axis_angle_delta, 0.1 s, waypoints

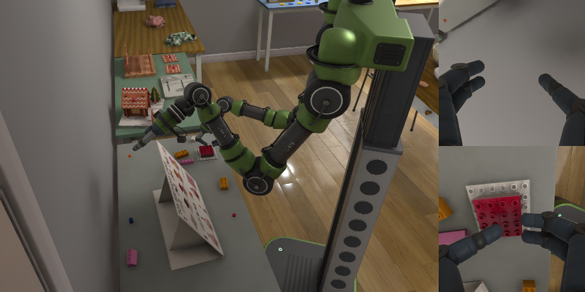R 561 -219 793, 1 -1 -100, -89 -46 -1, 21, tips 0 -19 129, 12 18 131, -12 18 130. L 617 291 1159, 71 0 -71, 6 100 6, 70, tips 0 44 145, 12 -43 146, -12 -43 146. Base. Camera 115 1151 1843, 23 -78 -59, -96 -28 0

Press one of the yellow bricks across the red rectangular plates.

right position: 0.0 0.0 0.0; rotation: -0.49 -0.72 0.48 0.2; gripper: 2.7; thumb: 0.0 -0.5 0.1; index: 0.0 0.5 0.0; middle: 0.0 0.5 0.0
left position: 0.0 -0.1 -0.1; rotation: 0.82 0.52 -0.24 0.3; gripper: 7.0; thumb: 0.0 0.0 0.0; index: 0.0 0.0 0.0; middle: 0.0 0.0 0.0
base: 0.0 0.0 0.0
